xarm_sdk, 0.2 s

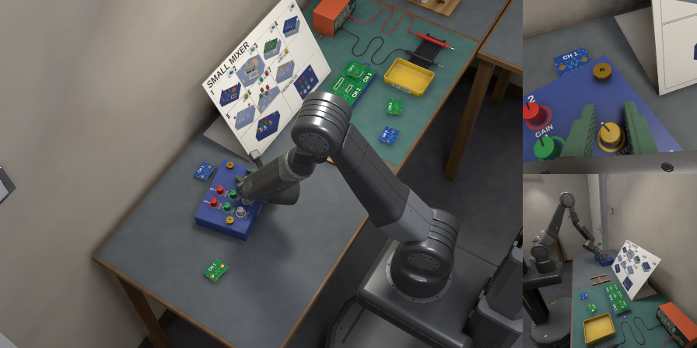R 596 7 66, 73 -23 -64, -29 -96 0, 28. Base. Camera -75 752 1652, 34 -41 -85, -83 -56 -6
arm.set_servo_cartesian([595.9, 6.6, 65.9, 179.8, -50.0, -16.8])
arm.set_gripper_position(215)
base.move(0.0, 0.0, 0.0)

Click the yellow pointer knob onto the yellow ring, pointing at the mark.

arm.set_servo_cartesian([594.9, 6.9, 66.0, 180.5, -49.8, -16.8])
